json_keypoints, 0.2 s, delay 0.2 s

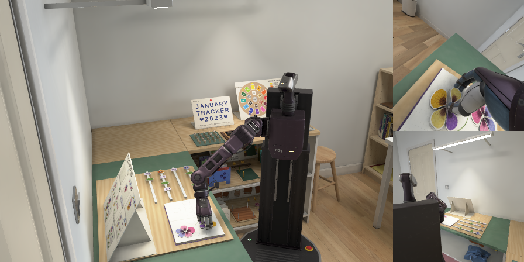R 581 -296 841, -6 3 -100, 92 39 -4, 31, tips 13 17 104, 20 60 105, 5 60 105, -8 34 53, -18 34 47. Base. Camera 1830 17 1819, -89 -25 -39, -26 97 -3
{"arm": {"points": [588.2, -300.1, 961.1, 558.0, -305.8, 842.4, 604.6, -286.2, 840.4], "thumb": [12.7, 17.0, 104.0], "index": [20.0, 60.2, 105.4], "middle": [5.1, 60.3, 105.3], "ring": [-8.4, 34.1, 52.6], "little": [-17.6, 33.7, 47.4]}, "base": [0.0, 0.0, 0.000]}

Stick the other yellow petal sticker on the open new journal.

{"arm": {"points": [588.5, -300.7, 954.5, 565.1, -303.4, 835.5, 597.9, -289.6, 834.0], "thumb": [12.8, 20.7, 103.6], "index": [20.2, 58.0, 104.6], "middle": [5.1, 58.1, 104.8], "ring": [-8.4, 34.1, 52.5], "little": [-17.2, 33.7, 47.3]}, "base": [-0.1, 0.1, 0.000]}
